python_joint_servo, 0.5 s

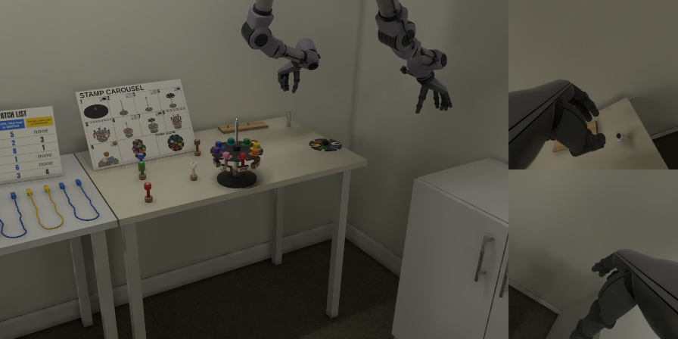R joints 33 -16 36 152 35 -158, 605 17 991, 0 0 -100, 100 0 0, 96, tips 15 -12 123, 26 105 124, 5 106 125, -16 106 122, -40 102 103. L joints -10 22 78 -15 -77 107, 300 544 979, 0 0 -100, 18 -98 0, 30, tips 15 -24 124, 23 -69 125, 5 -70 125, -11 -40 66, -27 -38 59. Torso joints 769. Base. Camera -968 -1380 1608, 45 80 -41, 87 -49 1
right.servo_j([0.579, -0.276, 0.627, 2.651, 0.616, -2.749])
right.gripper.move(0.096)
right.move_thumb(0.015, -0.012, 0.123)
right.move_index(0.026, 0.105, 0.124)
right.move_middle(0.005, 0.106, 0.125)
right.move_ring(-0.016, 0.106, 0.122)
right.move_little(-0.040, 0.102, 0.103)
left.servo_j([-0.171, 0.388, 1.367, -0.254, -1.341, 1.866])
left.gripper.move(0.030)
left.move_thumb(0.015, -0.024, 0.124)
left.move_index(0.023, -0.069, 0.125)
left.move_middle(0.005, -0.070, 0.125)
left.move_ring(-0.011, -0.040, 0.066)
left.move_little(-0.027, -0.038, 0.059)
torso.move(0.769)
base.move(0.000, 0.000, 0.000)

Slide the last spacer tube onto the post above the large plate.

left.move_middle(0.005, -0.069, 0.125)
base.move(0.006, 0.006, 0.000)
